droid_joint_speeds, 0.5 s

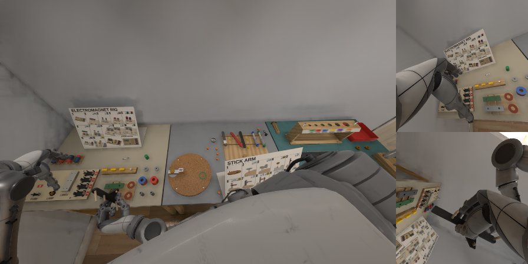R joints 9 4 -84 98 -65 -42 -8, 352 231 281, 97 16 -17, -16 99 3, 15, tips 16 33 134, 26 64 135, 7 64 135, -12 46 60. L joints 8 38 -2 139 31 -102 31, 501 356 376, 0 0 -100, -100 0 0, 104, tips 9 10 133, 25 -112 135, 6 -113 135, -11 -113 131. Torso joints 940. Base. Head -24 52. Camera 122 -32 851, 56 -25 -79, -41 -91 0

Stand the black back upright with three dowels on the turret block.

[0.00, 0.03, 0.01, 0.02, 0.00, 0.01, 0.01, 1.00, 0.000, 0.000, 0.000, 0.000, 0.000, 0.000, 0.000, 0.000, 0.000, 0.000, 0.000, 0.000, 0.03, -0.01, -0.04, 0.00, -0.03, -0.02, 0.02, 0.00, 0.000, 0.000, 0.000, 0.000, 0.000, 0.000, 0.000, 0.000, 0.000, 0.000, 0.000, 0.000, 0.000, 0.009, -0.032, -0.167, 0.00, 0.00]
